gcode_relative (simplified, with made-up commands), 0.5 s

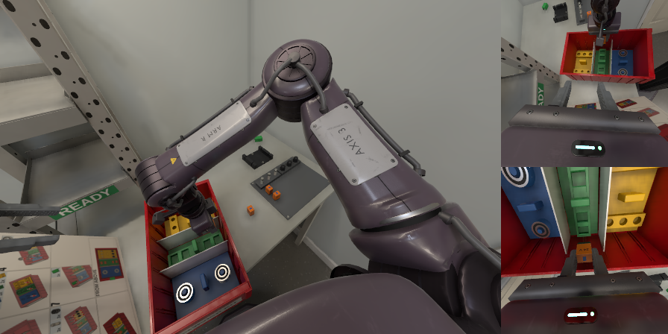R 407 -21 131, 0 -21 -98, 100 3 0, 27. L 423 259 335, 22 -60 -77, -97 -7 -23, 50. Base. Head -24 45. Camera 130 -30 644, 64 -29 -71, -41 -91 0

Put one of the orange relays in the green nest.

T1 G91 G1 X-0.5 Y-0.2 Z-56.0 A0.0 B0.0 C0.0 S0.3
T2 G91 G1 X-0.2 Y0.4 Z0.0
